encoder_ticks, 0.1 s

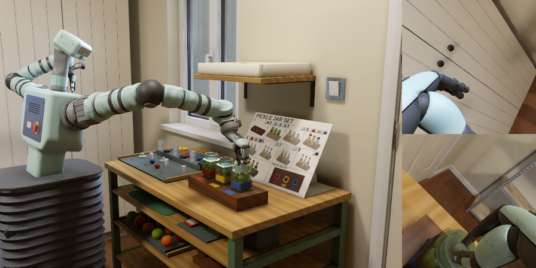R joints 101 98 -110 80 -134 91 -105, 453 -657 148, 0 0 -100, -9 -100 0, 2, tips 13 30 104, 13 51 105, 5 37 55. L joints 124 127 -77 131 -160 155 -160, 305 467 346, 0 -1 -100, -41 -91 1, 81, tips 13 10 103, 18 -89 104, 3 -90 105. Torso joints 199. Base. Camera -529 -1642 525, 62 76 -19, 78 -63 -1
3200,3168,795,2963,522,3085,856,2,13,30,104,13,51,105,5,37,55,3462,3488,1173,3542,223,3806,230,81,13,10,103,18,-89,104,3,-90,105,199,0,0,2048

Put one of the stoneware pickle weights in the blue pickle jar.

3193,3166,795,2963,526,3076,864,0,13,36,103,14,45,104,5,37,55,3462,3488,1172,3542,223,3806,230,81,13,10,103,18,-89,104,3,-90,105,199,0,0,2048
